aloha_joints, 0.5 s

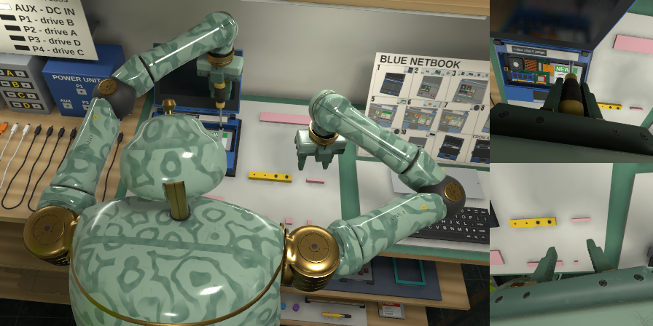R joints 106 65 -71 129 148 -130 102, 419 -268 971, 6 2 -100, 17 -98 -1, 52. L joints 119 -3 -86 49 143 -127 93, 602 -12 1011, 0 0 -100, -10 -99 0, 29. Torso joints 204. Base. Camera -246 -124 1842, 60 3 -80, 8 -100 3
[2.073, -0.050, -1.506, 0.863, 2.503, -2.210, 1.615, 0.26, 1.854, 1.128, -1.234, 2.245, 2.585, -2.268, 1.786, 0.47, 0.204, 0.000, 0.000, 0.000]

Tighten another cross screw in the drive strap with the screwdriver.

[1.956, -0.053, -1.265, 0.890, 2.400, -2.411, 0.718, 0.00, 1.855, 1.128, -1.235, 2.245, 2.585, -2.268, 1.788, 0.47, 0.204, 0.000, 0.000, 0.000]
